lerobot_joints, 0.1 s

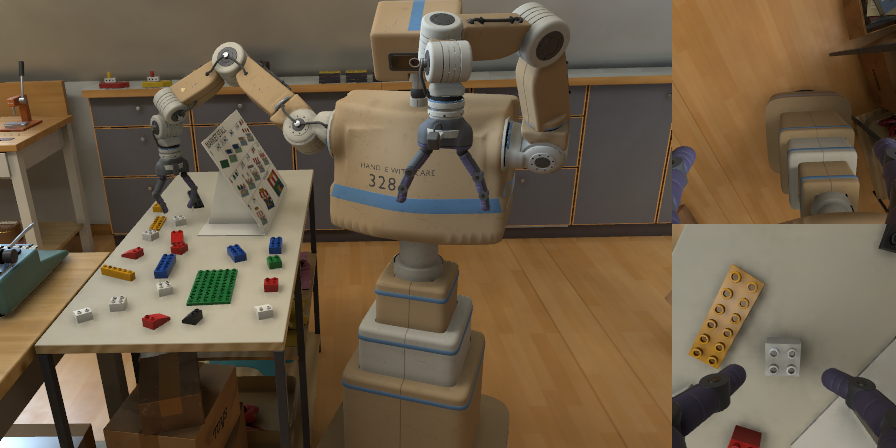R joints 37 131 -85 89 -46 34 -78, 12 -709 56, 0 0 -100, -78 62 0, 55, tips 0 -36 146, 0 36 146. L joints 155 -1 -129 77 -73 67 -114, 388 129 292, 0 0 -100, 0 -100 0, 126, tips 0 75 146, 0 -74 147. Torso joints 373. Base. Camera 1410 325 666, -86 -34 -38, -35 94 -3
{"right_j1.pos": 36.6, "right_j2.pos": 131.1, "right_j3.pos": -85.2, "right_j4.pos": 88.9, "right_j5.pos": -45.6, "right_j6.pos": 34.5, "right_j7.pos": -77.7, "right_grip.pos": 44, "right_thumb_x.pos": 0.0, "right_thumb_y.pos": -36.1, "right_thumb_z.pos": 145.9, "right_index_x.pos": 0.0, "right_index_y.pos": 35.6, "right_index_z.pos": 146.5, "left_j1.pos": 154.8, "left_j2.pos": -1.2, "left_j3.pos": -128.9, "left_j4.pos": 76.9, "left_j5.pos": -72.8, "left_j6.pos": 67.5, "left_j7.pos": -113.9, "left_grip.pos": 100, "left_thumb_x.pos": 0.0, "left_thumb_y.pos": 74.6, "left_thumb_z.pos": 146.0, "left_index_x.pos": 0.0, "left_index_y.pos": -74.0, "left_index_z.pos": 146.6, "t1.pos": 373.3, "forward.pos": 0.0, "left.pos": 0.0, "turn_left.pos": 0.0}

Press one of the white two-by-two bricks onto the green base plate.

{"right_j1.pos": 36.2, "right_j2.pos": 131.4, "right_j3.pos": -84.7, "right_j4.pos": 88.9, "right_j5.pos": -45.9, "right_j6.pos": 35.0, "right_j7.pos": -77.7, "right_grip.pos": 44, "right_thumb_x.pos": 0.0, "right_thumb_y.pos": -36.7, "right_thumb_z.pos": 145.6, "right_index_x.pos": 0.0, "right_index_y.pos": 35.7, "right_index_z.pos": 146.0, "left_j1.pos": 154.8, "left_j2.pos": -1.3, "left_j3.pos": -128.9, "left_j4.pos": 76.8, "left_j5.pos": -72.8, "left_j6.pos": 67.5, "left_j7.pos": -113.9, "left_grip.pos": 100, "left_thumb_x.pos": 0.0, "left_thumb_y.pos": 74.6, "left_thumb_z.pos": 146.0, "left_index_x.pos": 0.0, "left_index_y.pos": -74.0, "left_index_z.pos": 146.6, "t1.pos": 373.3, "forward.pos": 0.1, "left.pos": -0.1, "turn_left.pos": 0.0}
